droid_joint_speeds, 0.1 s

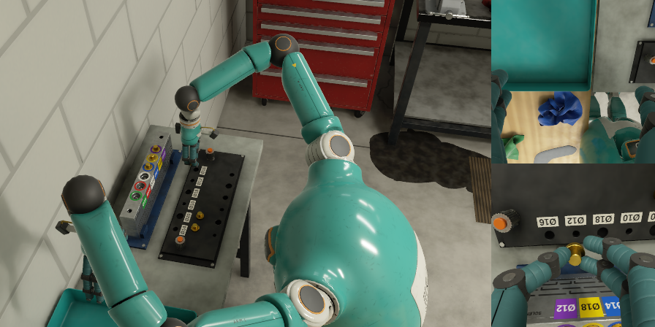R joints 137 81 -116 108 114 -73 -49, 474 -277 102, 0 3 -100, -6 100 3, 9, tips 0 -11 145, 12 18 147, -12 13 145. L joints 138 74 -79 84 -62 114 -44, 469 257 335, 0 0 -100, 0 -100 0, 126, tips 0 75 145, 12 -74 147, -12 -74 147. Torso joints 427. Base. Camera 42 757 1305, 17 -65 -74, -97 -24 -1

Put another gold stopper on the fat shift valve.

[0.12, -0.66, 0.09, -0.81, 0.37, -0.19, -0.14, 1.00, 0.000, 0.000, 0.000, 0.000, 0.000, 0.000, 0.000, 0.000, 0.000, 0.07, 0.01, 0.02, -0.02, 0.00, 0.05, 0.01, 0.00, 0.000, 0.000, 0.000, 0.000, 0.000, 0.000, 0.000, 0.000, 0.000, -0.016, 0.000, 0.000, 0.00]
